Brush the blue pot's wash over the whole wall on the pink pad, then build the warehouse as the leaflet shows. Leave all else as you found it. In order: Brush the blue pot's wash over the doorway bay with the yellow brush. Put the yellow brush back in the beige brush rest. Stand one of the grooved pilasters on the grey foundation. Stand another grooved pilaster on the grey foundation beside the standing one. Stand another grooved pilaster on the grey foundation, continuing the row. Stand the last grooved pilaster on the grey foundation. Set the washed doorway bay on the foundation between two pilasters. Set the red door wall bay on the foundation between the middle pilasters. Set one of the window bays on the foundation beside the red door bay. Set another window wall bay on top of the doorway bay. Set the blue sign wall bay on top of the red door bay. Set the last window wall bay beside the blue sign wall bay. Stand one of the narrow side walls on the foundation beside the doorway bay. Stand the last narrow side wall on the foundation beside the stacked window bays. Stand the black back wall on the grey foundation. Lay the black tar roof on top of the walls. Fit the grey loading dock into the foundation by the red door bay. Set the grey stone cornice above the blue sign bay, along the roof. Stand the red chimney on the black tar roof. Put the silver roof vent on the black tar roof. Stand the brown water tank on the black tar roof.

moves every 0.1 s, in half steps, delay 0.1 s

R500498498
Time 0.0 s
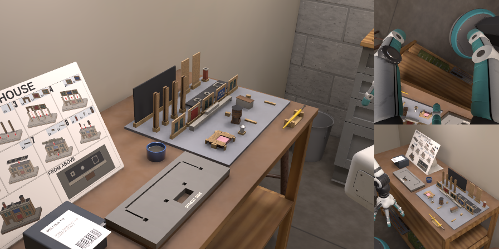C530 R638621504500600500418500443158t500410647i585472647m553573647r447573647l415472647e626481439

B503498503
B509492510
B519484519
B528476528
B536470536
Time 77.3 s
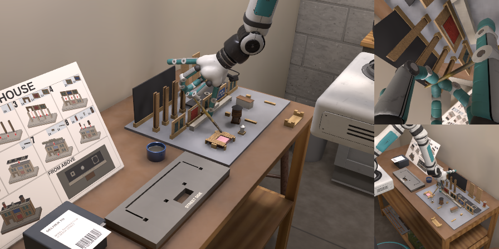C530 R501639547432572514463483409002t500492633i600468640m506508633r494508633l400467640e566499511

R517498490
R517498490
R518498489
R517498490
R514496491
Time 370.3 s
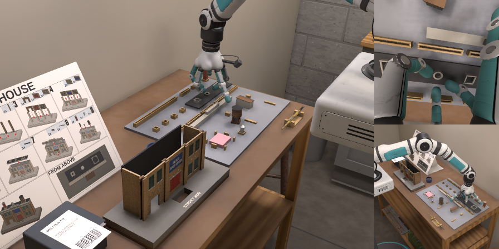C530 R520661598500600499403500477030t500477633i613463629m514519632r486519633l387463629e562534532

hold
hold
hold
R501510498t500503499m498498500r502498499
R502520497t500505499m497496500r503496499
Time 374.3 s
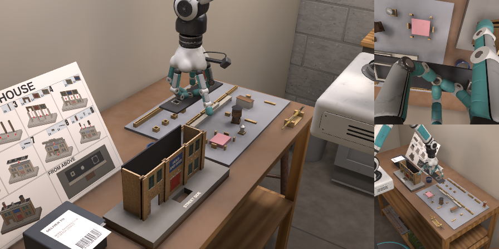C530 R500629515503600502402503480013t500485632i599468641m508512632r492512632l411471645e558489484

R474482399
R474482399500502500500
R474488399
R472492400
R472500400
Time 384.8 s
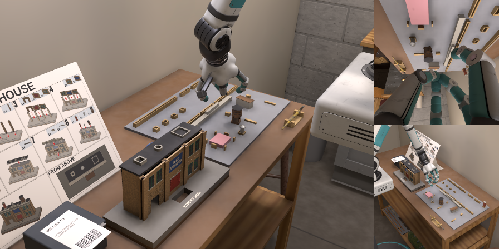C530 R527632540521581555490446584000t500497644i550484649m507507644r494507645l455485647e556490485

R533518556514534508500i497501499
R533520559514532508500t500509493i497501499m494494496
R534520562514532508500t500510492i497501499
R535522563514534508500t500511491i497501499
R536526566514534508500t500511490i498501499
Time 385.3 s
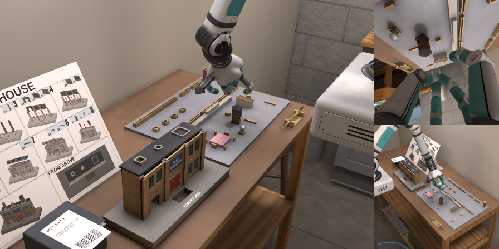C530 R536637557534576556520436575000t500498643i546485648m507507645r494507645l455485647e553498496

R538530570515532511500t500511491
R543532574516532509500
R543536576512530507500
R542542578510524507500m494494495
R539538568506514505500
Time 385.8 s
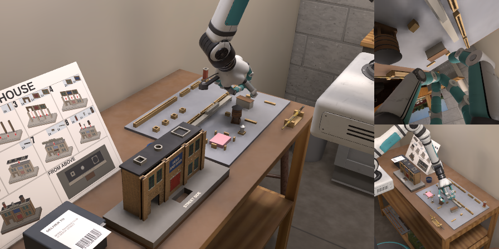C530 R547647577544572553544431557000t500498643i545486647m507507645r494507645l455485647e553511512

R531530552503506502500
R519518531
hold
hold
hold
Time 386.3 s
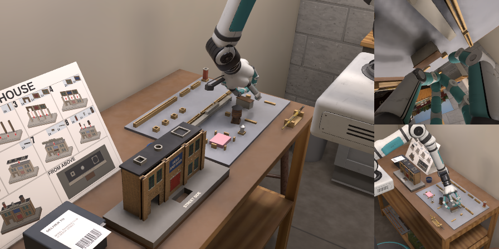C530 R552652585545572553547431555000t500498643i545486647m507507645r494507645l455485647e555516517

R501498498
hold
hold
R501500498
hold
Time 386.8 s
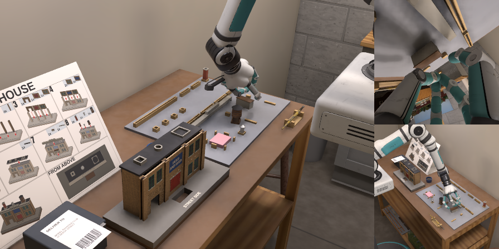C530 R552652585545572553547431555000t500498643i545486647m507507645r494507645l455485647e555516517

hold
hold
R501510498m492491494r508491494
R501522498501498498500
R500528500
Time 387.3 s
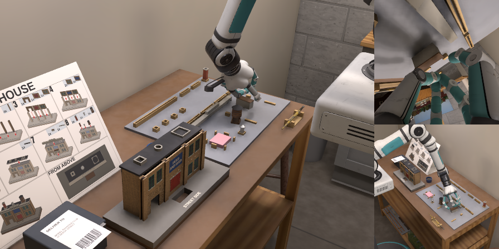C530 R552655584545572553546430555000t500497643i545486647m507507645r494507645l455485647e554518518

R500524500r508491493
R501514498
Rm492492493
hold
hold
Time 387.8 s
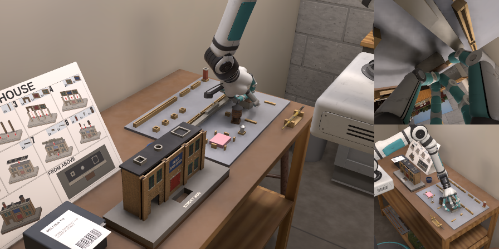C530 R551658584545571554545430555000t500497643i545486647m506506645r494506645l455485647e553521519

Ri490503500l510503500
Ri493502502l507502502
Ri493502502l507502502
Ri493502502l507502502
Ri493502502l507503502
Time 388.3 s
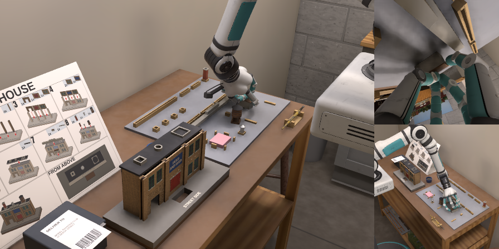C530 R551658584545571554545430555000t500497643i537488649m506506645r494506645l463488649e553521519

Ri493502501l507503501
Ri493502501l507502501
Ri493502501l508501501
Ri492501501l508500501
Ri489501499l511500499
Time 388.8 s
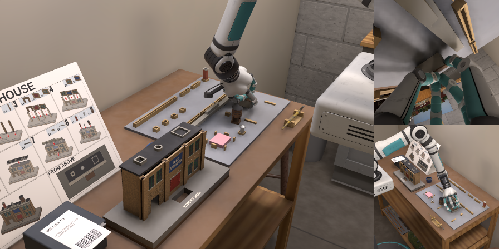C530 R551658584545571554545430555000t500497643i535490653m506506645r494506645l466489653e553521519

hold
Ri491501498l509502498
R503496500
R503486500
R503478500
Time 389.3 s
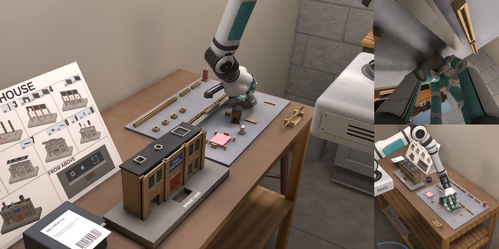C530 R551657585545571554545430555000t500497643i533488653m506506645r494506645l467488654e553520519

R501474498
R501476498
R500484500
hold
hold
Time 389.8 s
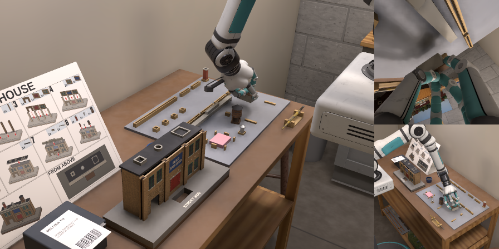C530 R551653584545571554546430555000t500497643i533488653m506506645r494506645l467488654e555517517

R505486479
R508472459498496499500
R508468449494484491500
R507472450490474483500
R504474451487468478500
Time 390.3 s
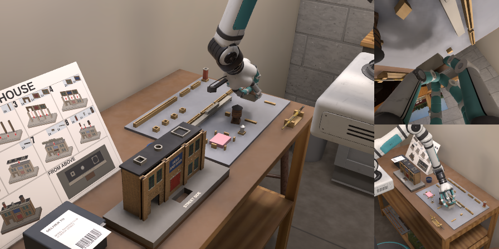C530 R552647575543571556534430562000t500497643i533488653m506506645r494506645l467488654e555509511

R504476454483464475500
R504480454483462475500
R503482455486462475500
R502484457486462475500
R501486458487464473500
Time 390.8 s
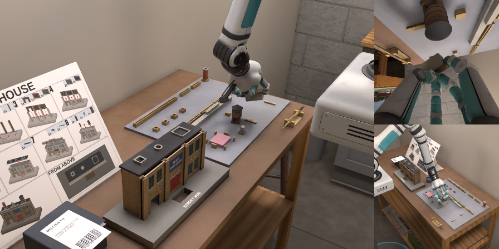C530 R552642562539569561493437577000t500497643i533488653m506506645r494506645l467488654e554502503

R501488461487464473500
R500490460487462473500
R501490461487464473500
R500490463487464473500
R499492464487464473500
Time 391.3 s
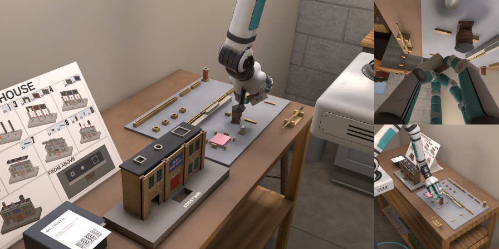C530 R552639552534568565451453574000t500497643i533488653m506506645r494506645l467488654e553498496

R499494464488464472500
R496496465488464472500
R496496465490464473500
R498496466491464471500
R499496467491462471500
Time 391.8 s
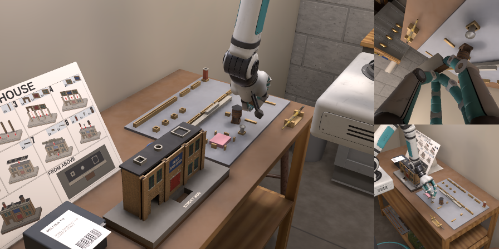C530 R550638542529566570419478554000t500497643i533488653m506506645r494506645l467488654e550497489

R498498469491464471500
R496498468491464471500
R496498468491464471500
R496498468491464471500
R497500470492464470500
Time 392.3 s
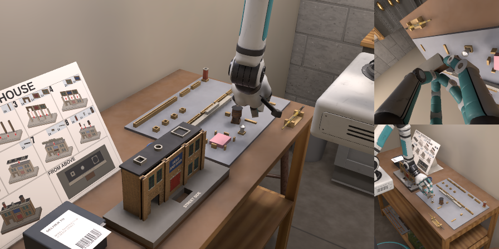C530 R548638533522565573403507523000t500497643i533488653m506506645r494506645l467488654e548496482

R497500470494464471500
R497500470494464471500
R497500470495464469500
R496500472495464469500
R496502472495464469500
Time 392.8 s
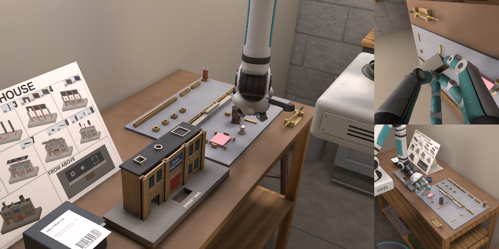C530 R546638525514563576407535488000t500497643i533488653m506506645r494506645l467488654e545497475

R497502470495464469500
R497502470497464470500
R496500472498464469500
R496500472498464469500
R496502472500466470500
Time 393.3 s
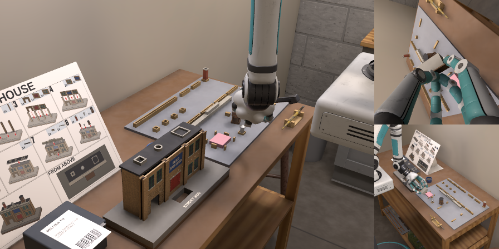C530 R544638517506562578431559458000t500497643i533488653m506506645r494506645l467488654e543498468

R497502473500466470500
R495502474500464470500
R495502474501464468500
R496502475501464468500
R496502475501464468500
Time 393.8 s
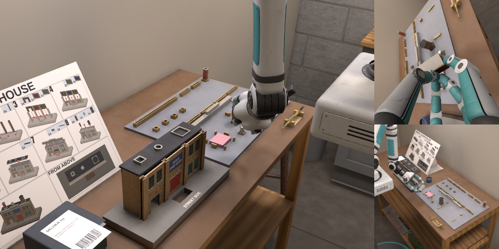C530 R542639509498561579469575441000t500497643i533488653m506506645r494506645l467488654e541499460

R496502475502464470500
R495502474502466470500
R495502474502466470500
R495502476504466471500
R498502486503478482500
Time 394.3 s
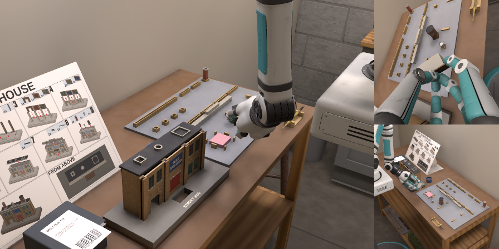C530 R540640502490561579512579440000t500497643i533488653m506506645r494506645l467489654e540501453

hold
hold
R503498502
hold
hold
